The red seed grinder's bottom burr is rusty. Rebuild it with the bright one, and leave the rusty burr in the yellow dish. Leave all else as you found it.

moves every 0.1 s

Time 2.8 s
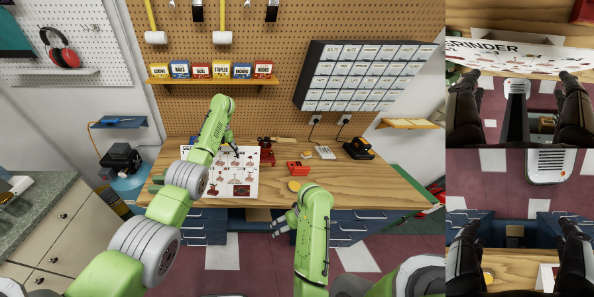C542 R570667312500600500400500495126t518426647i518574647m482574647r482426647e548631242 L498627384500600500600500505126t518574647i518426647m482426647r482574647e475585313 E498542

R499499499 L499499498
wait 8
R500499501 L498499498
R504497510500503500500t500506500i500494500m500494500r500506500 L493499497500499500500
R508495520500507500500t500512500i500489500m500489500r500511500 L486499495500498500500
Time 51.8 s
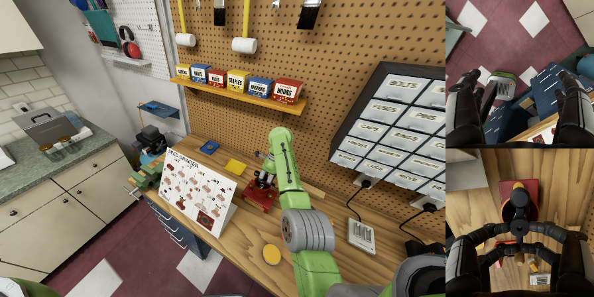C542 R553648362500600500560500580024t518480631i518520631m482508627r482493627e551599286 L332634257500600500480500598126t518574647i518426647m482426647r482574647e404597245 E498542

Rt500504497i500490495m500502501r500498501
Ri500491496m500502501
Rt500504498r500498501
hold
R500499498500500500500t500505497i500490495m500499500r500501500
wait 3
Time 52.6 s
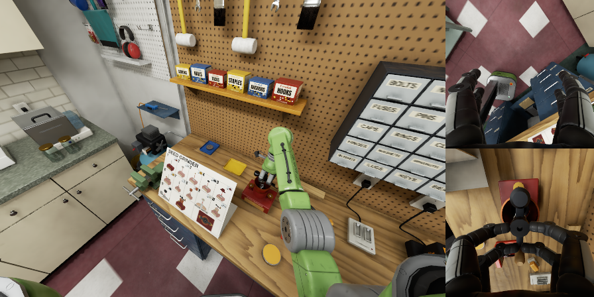C542 R553648362500600500560500580025t518480631i518521631m482509628r482492628e551599286 L332634257500600500480500598126t518574647i518426647m482426647r482574647e404597245 E498542

Rt500504498
Rt500502499i500495498
Rt500499500i500499500
Ri500501500m500501500r500499500
R501499499t500498500i500501500m500502500r500498500
Rt500498499i500502499m500503500r500497500
Rt500496499i500503499m500504500r500496500
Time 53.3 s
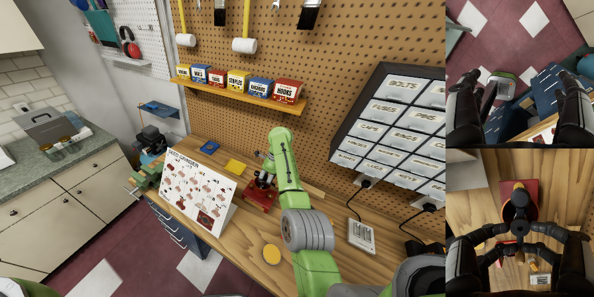C542 R553648362500600500560500580029t518478631i518523632m482510628r482490628e551599286 L332634257500600500480500598126t518574647i518426647m482426647r482574647e404597245 E498542

Rt500495500i500507499m500512502r500487502
Rt500497500i500504499m500512502r500487502
Rt501500500i500501499m500510502r500490502
Ri500497499
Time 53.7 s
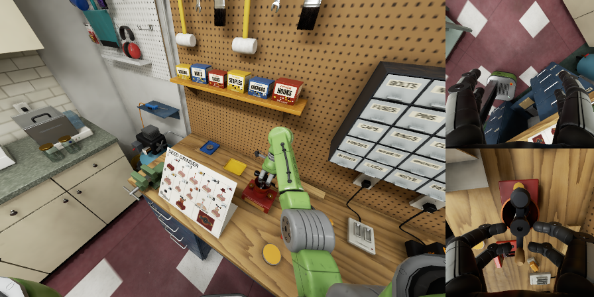C542 R553648362500600500560500580038t518474630i518528631m482522629r482478629e551599286 L332634257500600500480500598126t518574647i518426647m482426647r482574647e404597245 E498542

Ri500497500m500503501r500498501
hold
R501500499500498500500
R501500499500496500500r500499500
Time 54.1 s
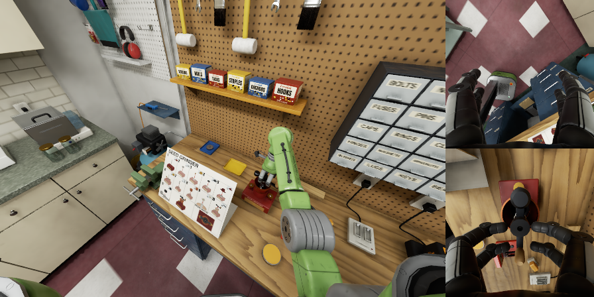C542 R553648362500600500559500580034t519475630i518525630m482525630r482476630e551599286 L332634257500600500480500598126t518574647i518426647m482426647r482574647e404597245 E498542

R502499500500496501500
R502499499500497501500
R501500499e500503501
Re499504501
